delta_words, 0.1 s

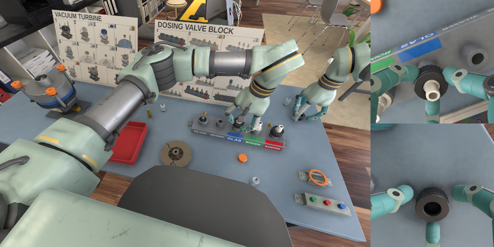R 473 472 410, -1 100 -1, 6 -1 -100, 50, tips 0 -33 147, 28 16 146, -28 17 146. L 187 418 331, -9 99 7, -99 -9 9, 31, tips 0 22 146, 21 -12 146, -21 -12 146. Base. Head 14 52. Camera 489, 0 79 61, 100 0 0

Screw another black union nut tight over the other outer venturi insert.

R right 0t500501500i500500500m500500500 L right 0 tipaway 0 close 14t499483492i477512488m525513487
